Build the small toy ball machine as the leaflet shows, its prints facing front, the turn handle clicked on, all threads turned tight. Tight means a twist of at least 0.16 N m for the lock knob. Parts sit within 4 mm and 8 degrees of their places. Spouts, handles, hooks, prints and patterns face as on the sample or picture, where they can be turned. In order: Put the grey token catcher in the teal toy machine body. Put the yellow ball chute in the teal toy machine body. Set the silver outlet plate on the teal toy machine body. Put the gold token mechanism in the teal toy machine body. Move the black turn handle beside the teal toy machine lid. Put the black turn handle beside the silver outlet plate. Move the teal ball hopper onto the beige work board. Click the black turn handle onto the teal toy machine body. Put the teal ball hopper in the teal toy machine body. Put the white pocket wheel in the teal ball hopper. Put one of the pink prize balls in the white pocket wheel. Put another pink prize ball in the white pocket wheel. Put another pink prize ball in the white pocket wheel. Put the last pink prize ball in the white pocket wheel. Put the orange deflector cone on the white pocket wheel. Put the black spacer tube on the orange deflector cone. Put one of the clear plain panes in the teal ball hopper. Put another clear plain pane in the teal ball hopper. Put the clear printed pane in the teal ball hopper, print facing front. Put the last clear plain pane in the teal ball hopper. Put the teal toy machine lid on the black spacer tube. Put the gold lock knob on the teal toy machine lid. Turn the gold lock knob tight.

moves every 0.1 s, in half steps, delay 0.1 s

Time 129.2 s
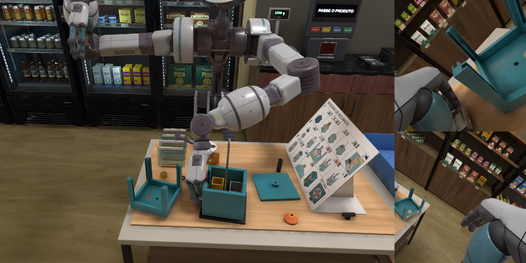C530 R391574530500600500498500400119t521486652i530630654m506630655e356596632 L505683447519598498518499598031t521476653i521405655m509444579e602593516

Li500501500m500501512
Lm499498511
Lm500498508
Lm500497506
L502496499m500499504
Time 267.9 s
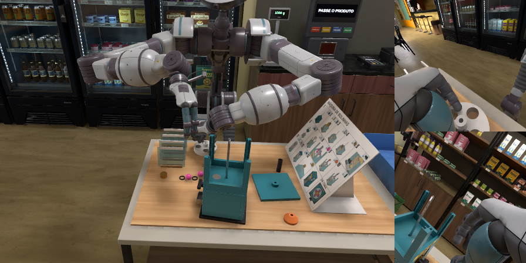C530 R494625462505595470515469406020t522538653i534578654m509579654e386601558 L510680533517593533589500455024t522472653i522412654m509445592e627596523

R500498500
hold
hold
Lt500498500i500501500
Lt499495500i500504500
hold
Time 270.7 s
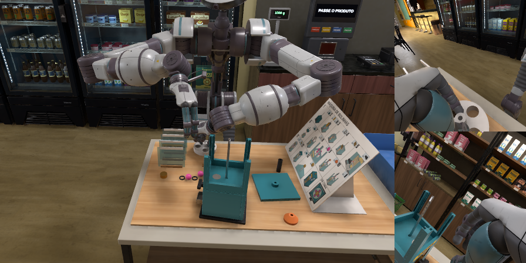C530 R494625462505595469515469406020t522538653i534578654m509579654e386601558 L511679533517593532590499455006t521460653i523422655m509445583e627595524

L513438464500478500500e533460513
L521426445500472500500t501495499i501505499e547454520
L525422433500468500500t501494498i501507498m500500498e550456524
L529420424500466500500t501493498m500500497e548454525
L529424424500464500500t501492498i501508498e546456526
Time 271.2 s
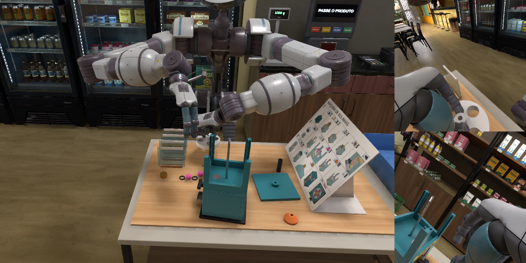C530 R494624462505595469515469406020t522538653i534578654m509579654e386601558 L514664522510593534596499473006t521460653i524422655m509445582e636587527

L529424424500464500500t501491498i501509498m500500498e538460524
L529422421500464500500t502491497e533454524
L529426421500464500500t502490497i502510497e531458523
L529426421500464500500e524460520
L530428423500464500500t502490498e522456521
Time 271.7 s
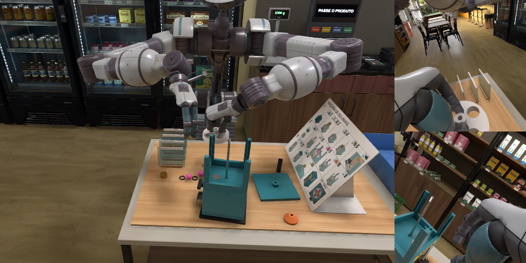C530 R494624462505595469515469406020t522538653i534578654m509579654e386601558 L522642500497593536600500509005t521459653i524423655m509445579e647574535

L529426421500464500500
L527426421500464500500
L526428419499464498500e508458514
L525430417499464498500e500454512
L522428417500464500500e497454511
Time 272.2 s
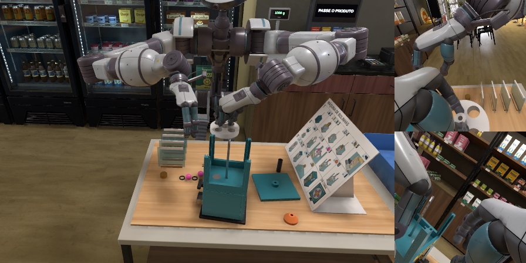C530 R494625462505595469515469406020t522538653i534578654m509579654e386601558 L528625482487593535593499537005t521459653i524423655m509445579e649565538

L519432416500464500500e490456506
L515434413499464498500e482456501
L506442410499464498500e471458494
L493452408497466499500e461466486
L480476414497470499500e454474481
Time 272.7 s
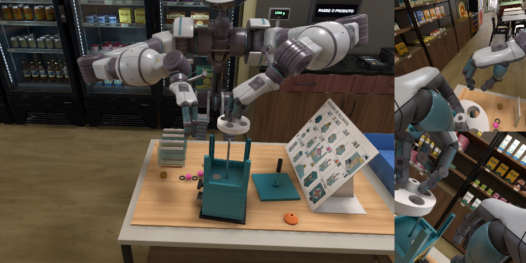C530 R494624462505595469515469406020t522538653i534578654m509579654e386601558 L532607459477593529576499565005t521459653i524423655m509445579e645554539

L476494426497474499500e453478480
L479514450499480498500
L488522472498486501500
L495516491498492501500t504490497i501510497
hold
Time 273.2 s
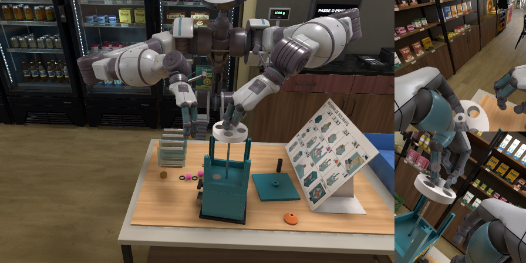C530 R493625462505595470515469406020t522538653i534578654m509579654e386601558 L527606442471593524561499579005t521459653i524423655m509445579e636551534

hold
L500502500
hold
L500504500497500499500
L501506502496498498500
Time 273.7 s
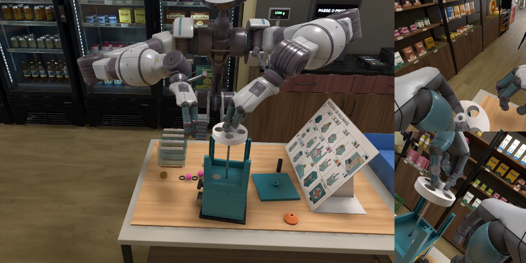C530 R494624462505595469515469406020t522538653i534578654m509579654e386601558 L528607442471593523560499580005t523459653i524423654m509445579e636551534

L501506502496498498500
L498506501496498500500
L498508501497498499500t501490497
L500508500
L500510500
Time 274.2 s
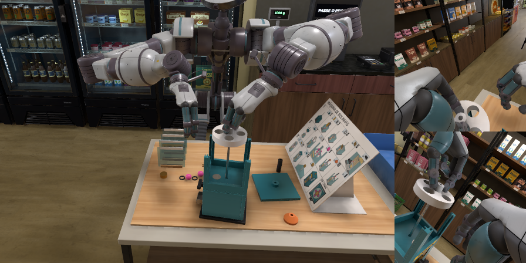C530 R494625462505595469515469406020t522538653i534578654m509579654e386601558 L528609442472594519558501581005t522459653i524423654m509445579e637550535

L500518500
L500520500
L500518500
L500516500e499502498
L500514500e499502498
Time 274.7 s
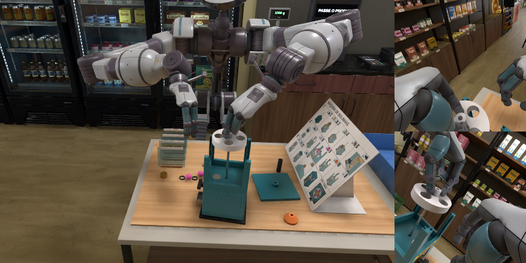C530 R494625462505595469515469406020t522538653i534578654m509579654e386601558 L528613442472594519558501581005t522459653i524423654m509445579e637551534

L500512500e499502498
L501512502
hold
L500502500
hold
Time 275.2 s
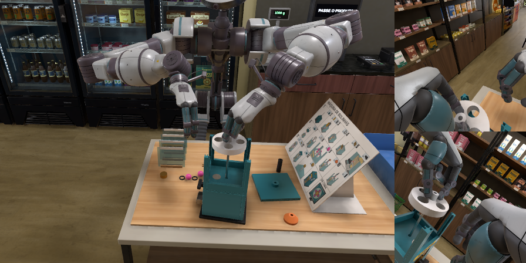C530 R494625462505595469515469406020t522538653i534578654m509579654e386601558 L528616442472594519558501581005t522459653i524423654m509445579e637552534

hold
L500516500
L500534500
L500558500e499524491
L502566499e500524493
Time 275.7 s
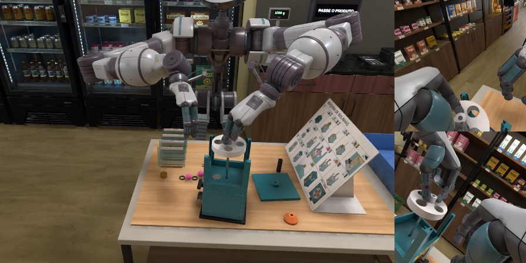C530 R494624462505595469515469406020t522538653i534578654m509579654e386601558 L528619442472594519558501581005t522459653i524423654m509445579e637554534

L500574500e501534490
L500576500e500538488
L500572500e499530491
L501572502e498528492
L501558502e499524494
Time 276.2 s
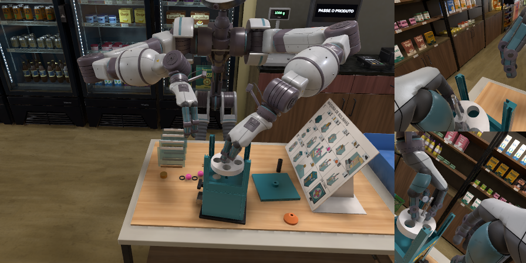C530 R494624462505595469515469406020t522538653i534578654m509579654e386601558 L528638442472594519559501581005t522459653i524423654m509445579e637562531

L501538497498500501500e500520496
L502520499e498508497
Le500502500
hold
hold
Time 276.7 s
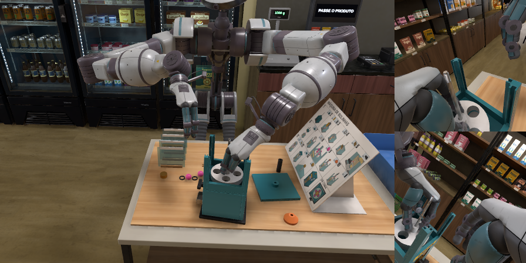C530 R494625462505595470515469406020t522538653i534578654m509579654e386601558 L528647442472594519559501581005t522459653i524423654m509445579e636566530

L500504500
L500506500
L500508500
L500508500
L500506500
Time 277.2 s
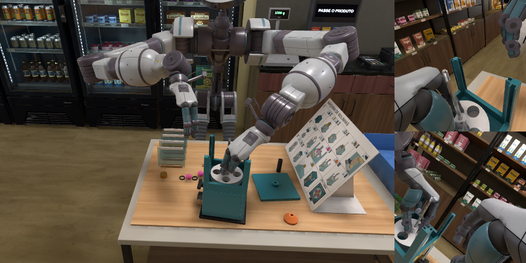C530 R494625462505595469515469406020t522538653i534578654m509579654e386601558 L528649442472594519559501581005t522459653i524423654m509445579e636567530

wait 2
Lt501493498i501508498
Lt500498499i500503499
Lt500501500i500499500
hold
Li500499500
Lt500501500i500499500
Lt500503500i499497500
Lt500507500i499494500m500501504
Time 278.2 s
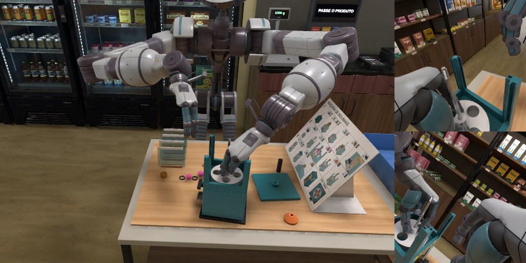C530 R494625462505595469515469406020t522538653i534578654m509579654e386601558 L528649442472594519559502581008t522461653i524421655m509445579e636567530

Lt499508500m500500507
Lt499507500i500498500m500500507
Lt499505500m499500508
Lt499504500m499501506
hold
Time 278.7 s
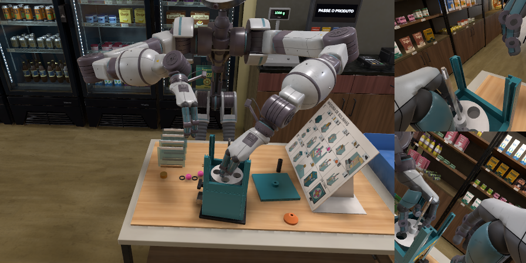C530 R494624462505595469515469406020t522538653i534578654m509579654e386601558 L528649442472594519559502581018t522469653i523416655m509445587e636567530

Lt499501501m500500503
L500498500
L500492500
L500484500t500499500
L500474500t500498500
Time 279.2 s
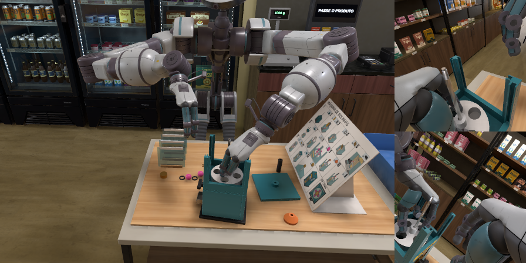C530 R494625462505595469515469406020t522538653i534578654m509579654e386601558 L528649442472594519559502581019t521471654i523416655m508446592e636567530

L500472500
L500480500t500498499
hold
Lt500499500
hold
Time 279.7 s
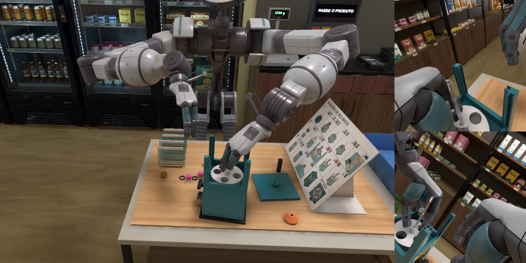C530 R494625462505595469515469406020t522538653i534578654m509579654e386601558 L528644442472594519559502581017t521468653i523416655m508446592e637565530

hold
L500506500500502500500
L499514498503504501500
L501520497503506501500
L501518497503506501500
L501516497503506501500
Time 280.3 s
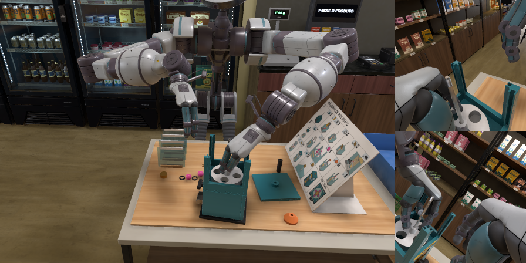C530 R494624462505595469515469406020t522538653i534578654m509579654e386601558 L528646442472594521561501580017t521468653i523416655m508446592e637568530

L499514498
L500510500500504500500
Le496498498
L502500499500500500500
hold
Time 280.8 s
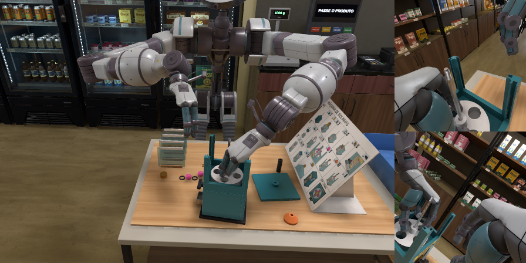C530 R494625462505595469515469406020t522538653i534578654m509579654e386601558 L528649442472593523564500577016t521468653i523416655m508446592e636571529

Lt500498500
L500500500t500495500i500504500
Lt500495500
Lt500495500i500504500
Lt500495500i501504500
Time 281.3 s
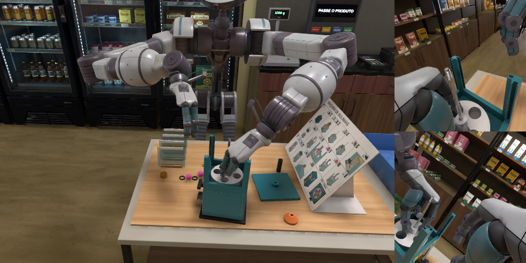C530 R494624462505595469515469406020t522538653i534578654m509579654e386601558 L528649442472593523563500577010t522463653i523420655m508446592e636571529

Lt500495500i501504500
Lt499498500i500504500
Lt500498499i500501500
Lt500494498i500505499m500500498
Lt501490497i501508497m500501496
Lt501489497i501510497
Lt501489497m500500496
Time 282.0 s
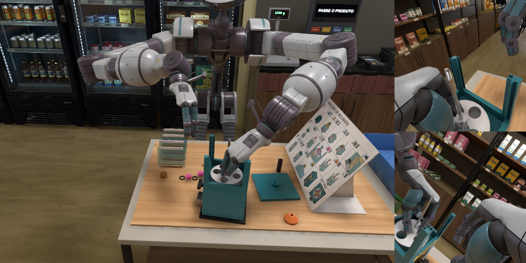C530 R494625462505595469515469406020t522538653i534578654m509579654e386601558 L528649442472593523563500577005t522460653i523423655m508446591e636571529

Lm500500496
Lm500500496
Lm500500496
hold
Lm500500496
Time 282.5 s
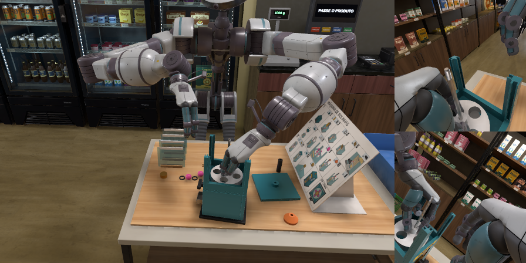C530 R494624462505595469515469406020t522538653i534578654m509579654e386601558 L528649442472593523563500577004t522459653i524423654m509446585e636571529

hold
L500500500500498500500m500499497
hold
L500500500500496500500
L500500500500496500500m500499498
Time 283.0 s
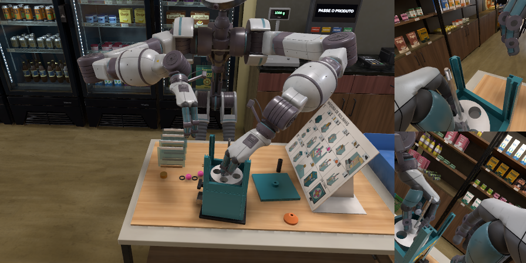C530 R494624462505595469515469406020t522538653i534578654m509579654e386601558 L528649442472593522563500578005t522459653i524423655m509445580e636571529

L500500500500496500500
L500500500500496500500
L500500500500496500500
L500500500500496500500
L500500500500494500500
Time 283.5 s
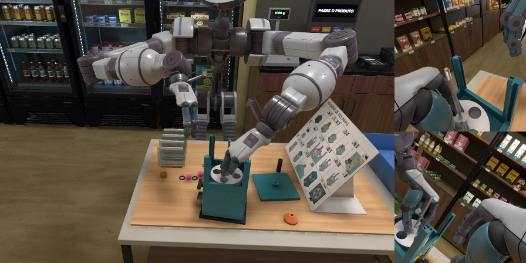C530 R494625462505595469515469406020t522538653i534578654m509579654e386601558 L528649442471593521560500580005t521459653i524423655m509444578e636569529

hold
L500500500500496500500
L501500502500496500500
L501500502500496500500
L500500500500496500500
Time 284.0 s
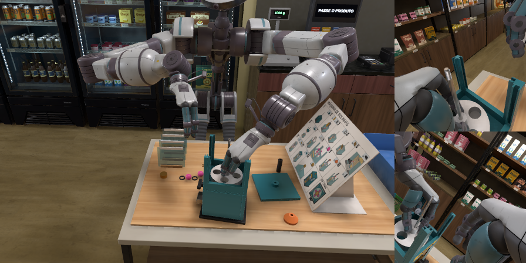C530 R494624462505595469515469406020t522538653i534578654m509579654e386601558 L528649442470593520557500583005t521459653i524423655m509444578e636567530

L500500500500496500500
L500500500500496500500
L500500500500496500500
L500500500500496500500
L501500502500496500500
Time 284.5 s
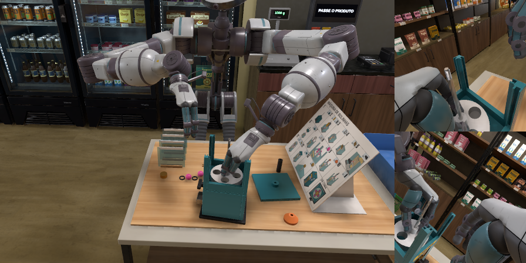C530 R494625462505595469515469406020t522538653i534578654m509579654e386601558 L528649442470593519554500584005t521459653i524423655m509444578e636565530

L501500502500496500500
L500500500500494500500
hold
L500500500500496500500
L500502500500496500500
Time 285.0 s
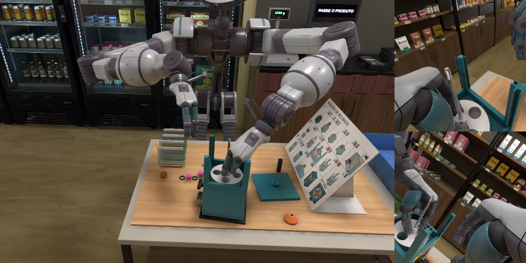C530 R494624462505595469515469406020t522538653i534578654m509579654e386601558 L528649442469593518550500587005t521459653i523423655m509444578e635562530

L500500500500496500500
L500500500502496499500
L498502501502496499500
L498502501499496498500
hold
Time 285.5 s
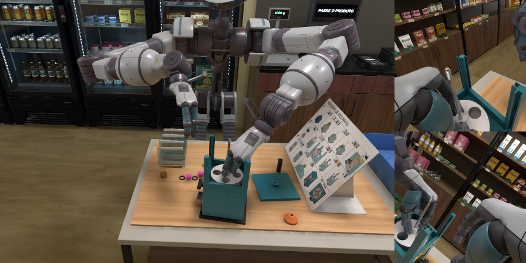C530 R494624462505595469515469406020t522538653i534578654m509579654e386601558 L528649442468593517547499588005t521459653i524423655m509444578e635560530

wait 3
Lt501495499i501505499
Lt499500500i500500501
Lt500501500i500499500
hold
Lt500501500i500499499
Lt500501500
